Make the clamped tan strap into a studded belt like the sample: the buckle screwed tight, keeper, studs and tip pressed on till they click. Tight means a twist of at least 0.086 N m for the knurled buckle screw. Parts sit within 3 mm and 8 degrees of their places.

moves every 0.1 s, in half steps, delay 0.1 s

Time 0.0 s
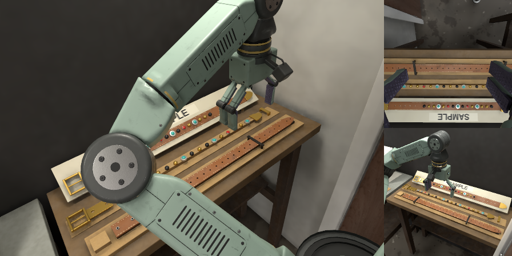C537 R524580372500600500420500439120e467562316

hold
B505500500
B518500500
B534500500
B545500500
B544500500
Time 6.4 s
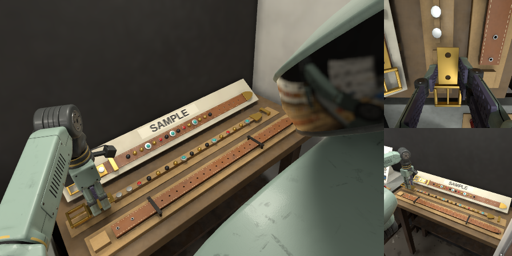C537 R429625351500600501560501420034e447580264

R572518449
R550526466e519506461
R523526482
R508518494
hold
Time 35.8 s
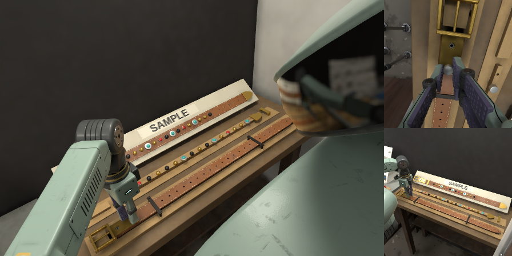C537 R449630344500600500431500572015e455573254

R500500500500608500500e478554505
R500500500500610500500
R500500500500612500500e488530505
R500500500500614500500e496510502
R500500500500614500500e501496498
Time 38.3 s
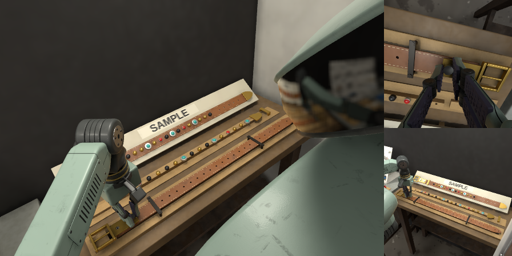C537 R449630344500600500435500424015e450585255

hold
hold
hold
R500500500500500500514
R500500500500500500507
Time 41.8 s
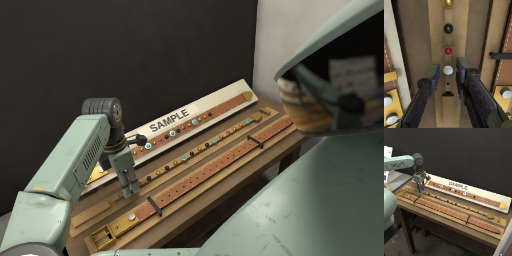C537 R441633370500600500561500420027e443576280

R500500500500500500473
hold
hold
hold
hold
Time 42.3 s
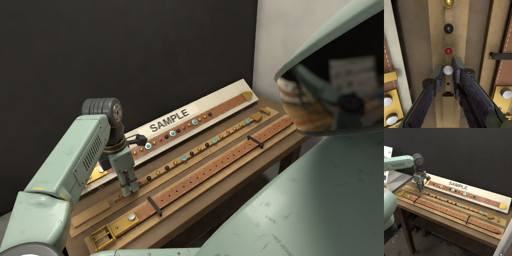C537 R441633370500600500561500420016e443576280

hold
hold
hold
hold
hold
R500496500
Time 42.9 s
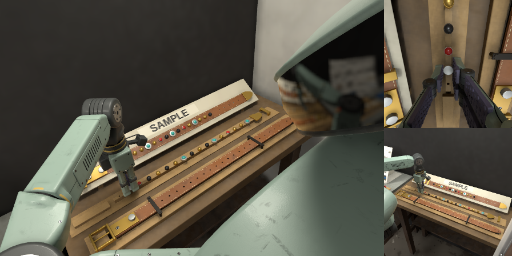C537 R441633370500600500561500420015e443576280

R500492500500496500500
R500486500500480500500
R498480499500458500500
R500472497500430500500e504492495
R499468492500412500500e505492491
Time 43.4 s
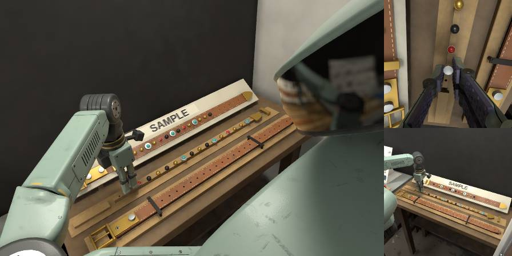C537 R441630370500600500576500435015e444574280

R500470482500402500500e506494484
R501472474500400500500e509492477
R500478463500396500500e513490466
R499484455500398500500e512500461
R499490449500398500500e519494450
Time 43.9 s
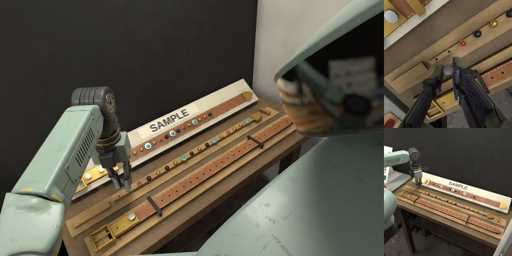C537 R441623363500600500599500517015e446572275

R500498445498398499500e519500450
R500498445498398499500e521500447
R501500443500398500500e528492445
R498502443500398500500e524502447
R498504446498398499500e526500451
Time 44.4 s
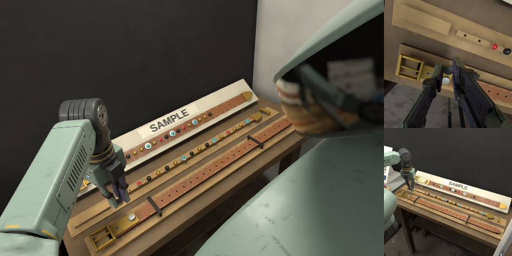C537 R441622351500600500555500583015e452571261

R499510452500398497500e521510457
R500512460498398499500e520504464
R500514472500400500500e516500475
R500516482500400500500e507508485
R501514490500416500500e505504491
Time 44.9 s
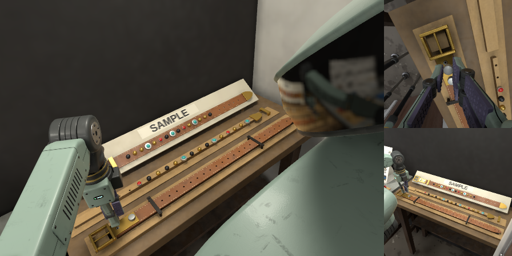C537 R441624339500600500469500595015e457572251

R501508496498442499500e505494497
R500504497500468500500
R500502500500488500500
hold
hold
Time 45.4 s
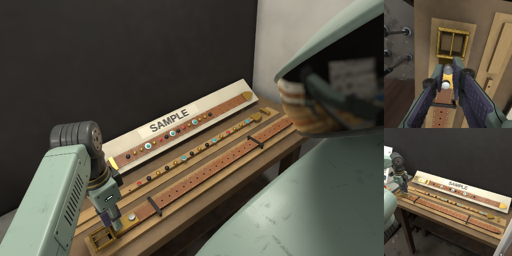C537 R441627338500600500429500571015e458572249

R500504500
R498508499
R498512499
R500510500
R500508500
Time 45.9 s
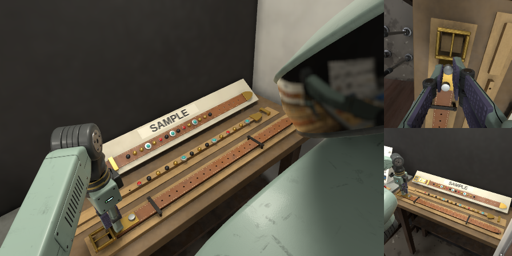C537 R441628338500600500430500571015e458572249

R500504500500506500500
R500502500500544500500
R500502500500586500500
R500502500500608500500
R500502500500610500500
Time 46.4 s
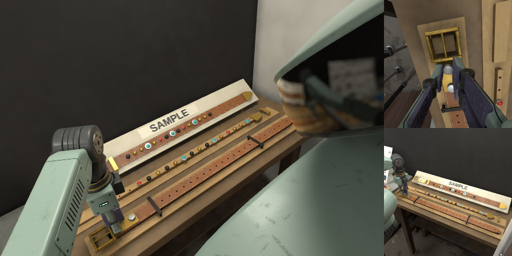C537 R441629338500600500463500593015e456576249

R500502500500612500500
R500502500500614500500e493516502
R500502500500614500500
R500502500500612500500e501498498
R499502502500610500500e499502502
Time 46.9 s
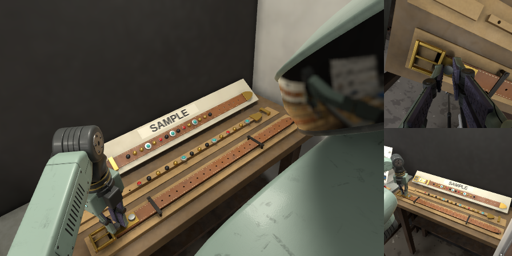C537 R441629338500600500558500581015e453584250

R500502500500610500500e502496501
R500502500500614500500e499504502
R500502500500612500500e503494500
R500502500500614500500e501498498
R500502500500612500500e497504503
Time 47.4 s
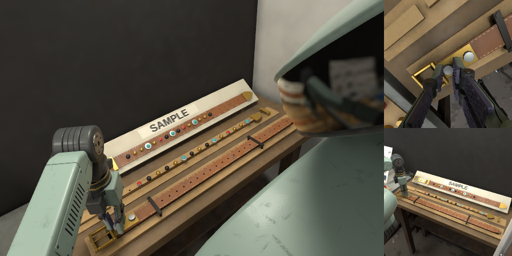C537 R441629338500600500600500505015e453583250

R500502500500610500500e500500500
R500502500500612500500
R500502500500612500500e502496501
R500502500500610500500e500498503
R500502500500614500500e504486501
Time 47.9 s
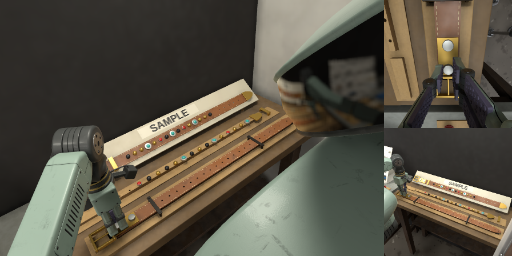C537 R441629338500600500559500419015e453584250

R500502500500612500500e499502502
R500502500500612500500e499502502
R500502500500612500500e499504502
R500502500500614500500e498506499
R500502500500606500500e501496498
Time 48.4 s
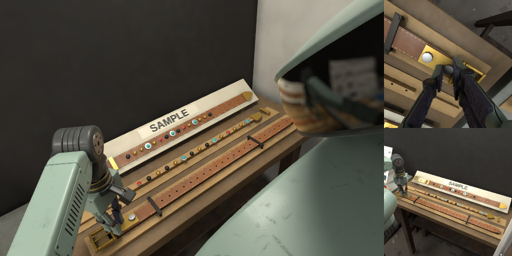C537 R441629338500600500454500411015e453583250

R500500500500568500500
hold
hold
hold
R500500500500500500514
R500500500500500500507
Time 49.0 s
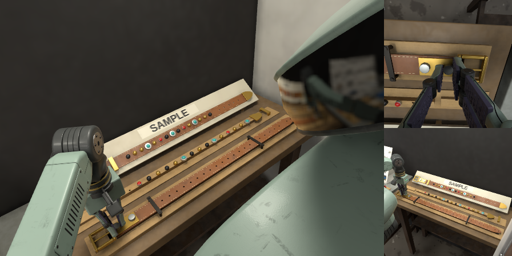C537 R441629338500600500423500436015e453583250

hold
R500502500
R500500500500476500500
R499500502500432500500e513468498
R499498502500400500500
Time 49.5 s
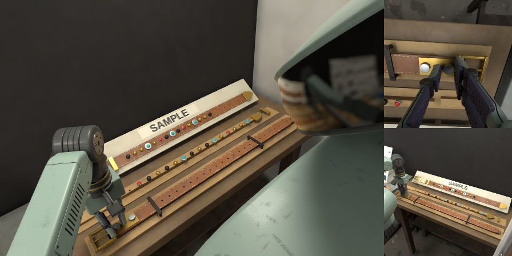C537 R441629338500600500424500435022e453583250

R500498500500388500500
R500500500500388500500e514466499
R498500499500386500500e507484501
R498500499500384500500e503494500
R500500500500386500500e501500498
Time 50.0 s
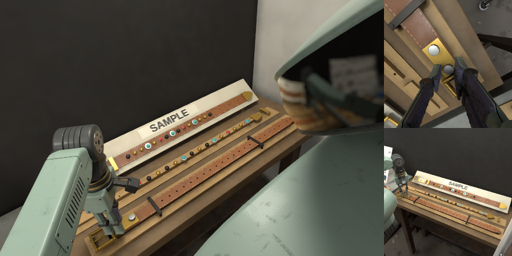C537 R441629338500600500513500401022e457573250

R500500500500386500500e500500500
R500500500500386500500e500500500
R498500499500386500500e497510497
R500500500500388500500e501502496
R500500500500386500500e498504499
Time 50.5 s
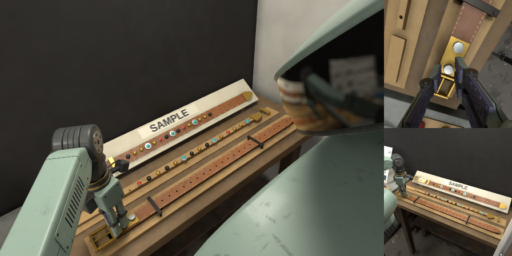C537 R441629338500600500591500458022e457574249

R500498500500386500500e503492500
R500500500500386500500e498504499
R500500500500386500500e503496500
R500500500500386500500e500502500
R501500498500384500500e504492501
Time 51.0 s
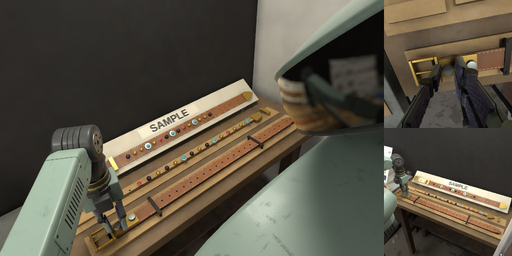C537 R441629338500600500584500554022e457574249

R501500498500386500500e498504499
R501500498500386500500e502496501
R500500500500388500500e499502502
R500500500500386500500e502498501
R502500501500386500500e496508502
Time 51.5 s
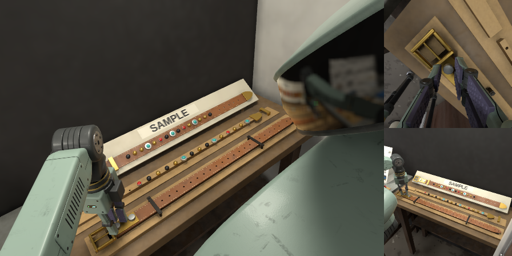C537 R441629338500600500498500600022e458573249

R500502500500388500500e500500500
R500502500500408500500e499500502
R500500500500454500500
R502500501500488500500
hold
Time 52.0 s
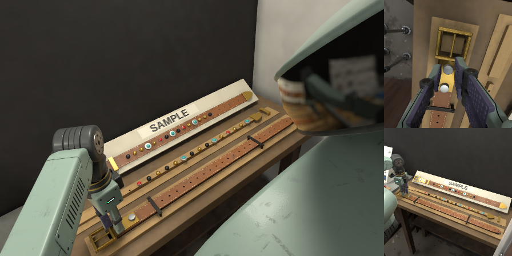C537 R441629338500600500426500567022e457573249

R500500500500500500478
hold
hold
hold
hold
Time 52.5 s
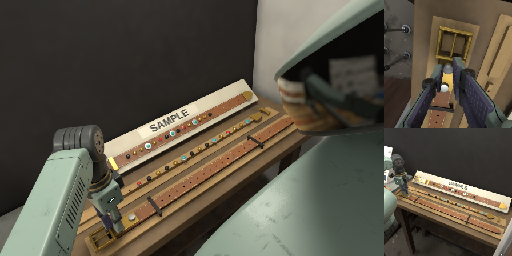C537 R441629338500600500426500567016e457573249

hold
hold
hold
R498500499500524500500
R498500499500566500500
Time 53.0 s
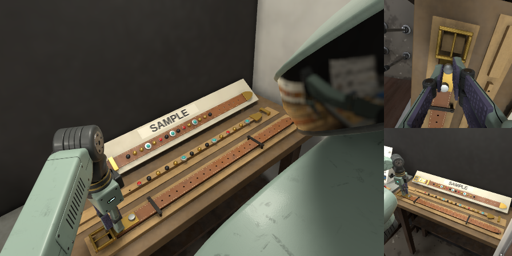C537 R441629338500600500426500567015e457573249

R498500499500600500500
R498500499500612500500
R497500500500614500500
R497500500500616500500e492518504
R497500500500614500500e496510502
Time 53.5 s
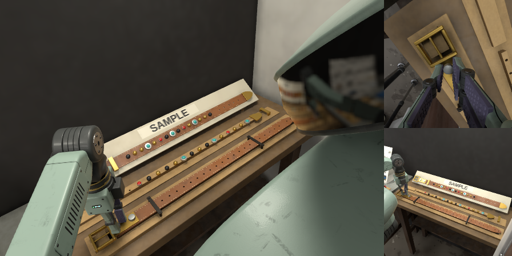C537 R441629338500600500497500600015e454582250

R499500502500614500500e503492500
R499500502500614500500
R499500502502614501500e503496497
R499500502502614501500e500500500
R499500502500614500500e500498500
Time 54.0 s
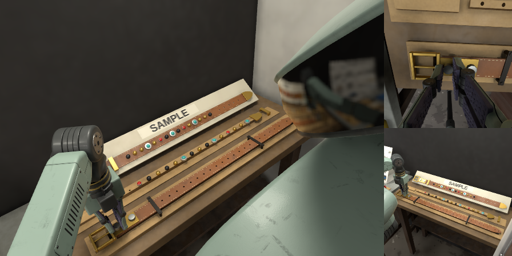C537 R441629338500600500583500556015e453583250

R499500502500614500500e499502502
R499500502500614500500e500500500
R499500502500614500500e501496498
R499500502500612500500e497504503
R499500502500614500500e502494501
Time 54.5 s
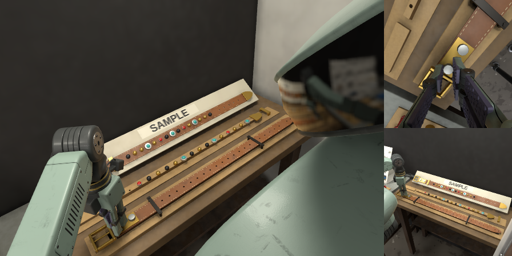C537 R441629338500600500591500459015e453583250

R500500503500614500500e500500500
R502500501500616500500e503492500
R502500501500614500500e497506500
R500500500500612500500e501498498
R500500500500614500500e499504502
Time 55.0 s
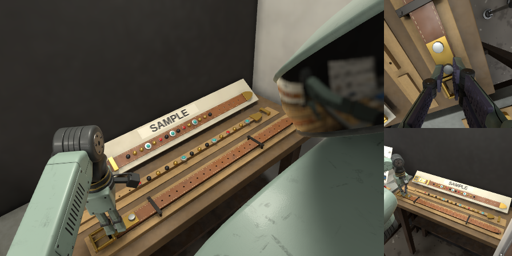C537 R441629338500600500514500401015e453583250

R500500500500614500500e500502500
R500498500500612500500e500500500
R500498500500592500500
R500498500500548500500
hold
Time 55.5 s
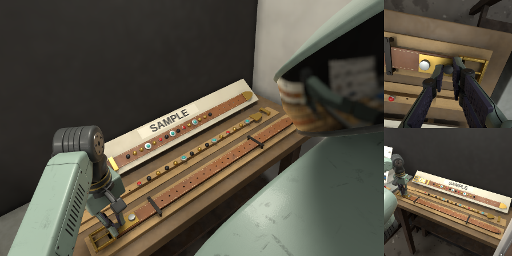C537 R441629338500600500427500431015e453584250

hold
hold
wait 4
R500496500500500500515
R500496500500500500507
hold
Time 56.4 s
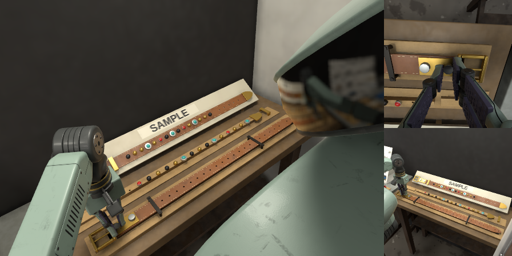C537 R441629338500600500423500436015e453585250

hold
R500502500500476500500e507482498
R500500500500432500500
R501498498500400500500
R500500500500388500500
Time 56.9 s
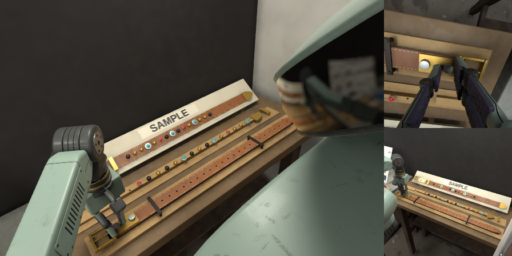C537 R441629338500600500438500422022e454581250

R500500500500386500500
R500500500501386498500e511476499
R498500499500384500500e508484499
R498500499500388500500e500500500
R500498500500386500500e503494500
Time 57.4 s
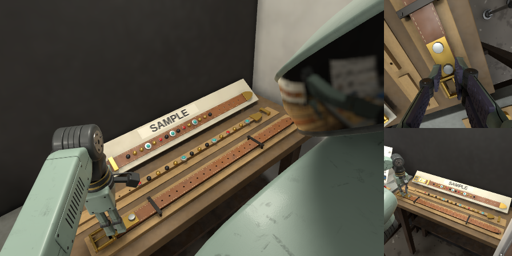C537 R441629338500600500533500406022e457573250

R500500500500388500500e498504499
R498500499500386500500e501500498
R500500500500386500500e497510497
R500500500500386500500e501498498
R500500500500386500500e498504499
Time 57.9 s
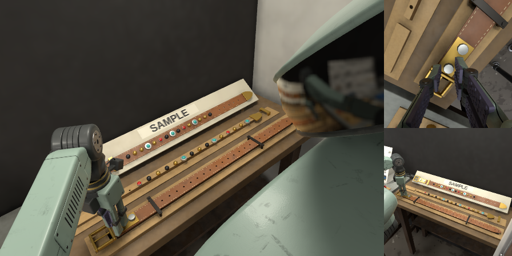C537 R441629338500600500597500477022e457573249

R500500500500388500500e504494498
R500500500500388500500e498504499
R501500498499386502500e503494500
R500500500500386500500e498504499
R501500498500386500500e504494498
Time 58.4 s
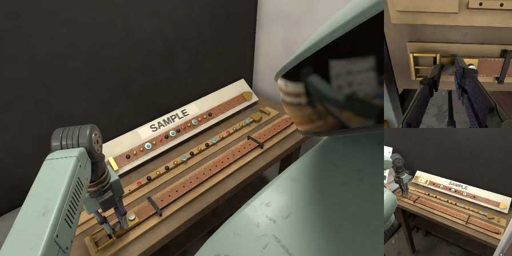C537 R441629338500600500578500563022e457573249

R500500500500388500500e498504499
R500500500500384500500e499502502
R502500501500384500500e497506500
R500500500500386500500e500500500
R500502500500388500500e500500500
